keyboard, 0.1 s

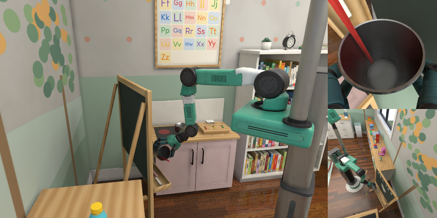R -24 644 1172, -73 65 18, -67 -74 -6, 77, tips 18 -47 146, 18 46 147, -18 47 147, -18 -47 147. Camera 1321, 0 30 95, 100 0 0

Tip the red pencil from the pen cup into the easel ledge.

> a9 f9 w6 i3 q1 j1 x15
